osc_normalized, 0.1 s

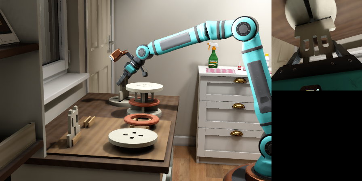R 910 18 128, 61 4 -79, -9 100 -2, 96. Camera -46 1871 515, 42 -89 -21, -90 -43 1

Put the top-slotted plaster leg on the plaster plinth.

[-0.002, 0.000, -0.004, 0.000, 0.000, 0.000, -0.56]
